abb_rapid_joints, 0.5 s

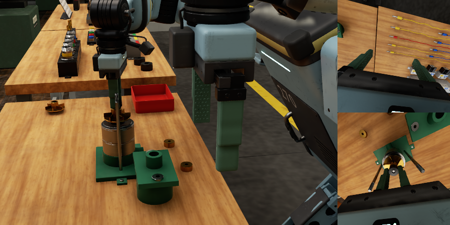R joints 133 26 -92 93 -78 93 -102, 523 -99 170, -1 0 -100, 18 98 0, 24. L joints 19 119 30 96 121 -102 20, 420 457 327, 0 0 -100, 0 100 0, 110. Torso joints 360. Base. Camera 520 867 516, -12 -92 -37, -99 13 -1
T_ROB_R: MoveAbsJ [133.1,25.8,-92.3,92.8,-78.1,92.9,-102.5], vmax, fine, tool0;
T_ROB_R: g_MoveTo 24.5;
T_ROB_L: MoveAbsJ [19.4,119.0,29.8,96.5,120.8,-101.9,20.2], vmax, fine, tool0;
T_ROB_L: g_MoveTo 110.0;
Set_torso [359.7];
Set_base [0.0,0.0,0.0];

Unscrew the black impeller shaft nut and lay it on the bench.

T_ROB_R: MoveAbsJ [131.5,25.9,-89.6,92.5,-78.9,94.4,-145.8], vmax, fine, tool0;
T_ROB_R: g_MoveTo 18.5;
T_ROB_L: MoveAbsJ [19.5,118.9,29.8,96.5,120.8,-101.9,20.3], vmax, fine, tool0;
